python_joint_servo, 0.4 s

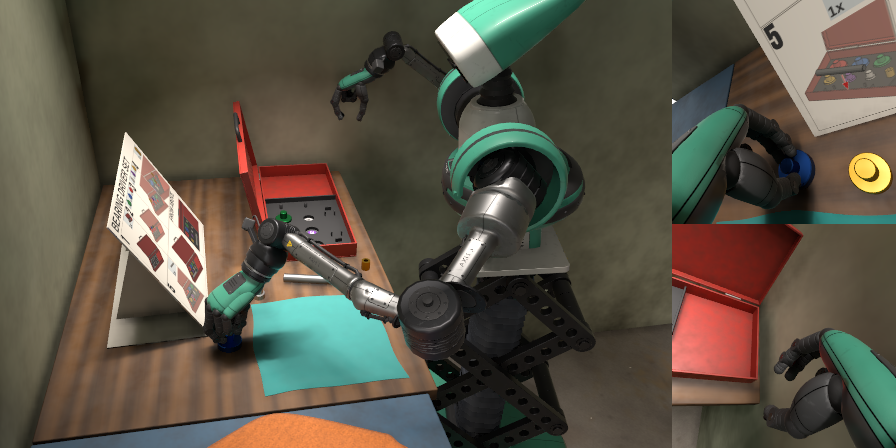R joints -23 57 60 137 68 -93 25, 361 -417 205, 0 -1 -100, 98 -18 0, 36, tips 15 21 125, 24 72 126, 6 72 125, -10 40 66, -21 40 59. L joints 53 58 -53 109 32 -84 78, 543 302 32, 0 0 -100, -82 -57 0, 17, tips 15 -30 124, 24 -62 126, 7 -62 126, -10 -40 66, -21 -39 60. Torso joints 219. Base. Camera 291 1181 810, 5 -86 -51, -100 -8 3
right.servo_j([-0.401, 0.999, 1.050, 2.388, 1.179, -1.620, 0.438])
right.gripper.move(0.036)
right.move_thumb(0.015, 0.021, 0.125)
right.move_index(0.024, 0.072, 0.126)
right.move_middle(0.006, 0.072, 0.125)
right.move_ring(-0.010, 0.040, 0.066)
right.move_little(-0.021, 0.040, 0.059)
left.servo_j([0.920, 1.015, -0.930, 1.897, 0.551, -1.474, 1.357])
left.gripper.move(0.017)
left.move_thumb(0.015, -0.030, 0.124)
left.move_index(0.024, -0.062, 0.126)
left.move_middle(0.007, -0.062, 0.126)
left.move_ring(-0.010, -0.040, 0.066)
left.move_little(-0.021, -0.039, 0.060)
torso.move(0.219)
base.move(0.000, 0.000, 0.000)

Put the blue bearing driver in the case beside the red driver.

right.move_ring(-0.010, 0.040, 0.065)
left.servo_j([0.916, 1.013, -0.932, 1.895, 0.545, -1.469, 1.360])
left.gripper.move(0.000)
left.move_thumb(0.016, -0.042, 0.121)
left.move_index(0.023, -0.055, 0.123)
left.move_middle(0.006, -0.054, 0.123)
left.move_ring(-0.010, -0.040, 0.064)
left.move_little(-0.021, -0.039, 0.058)
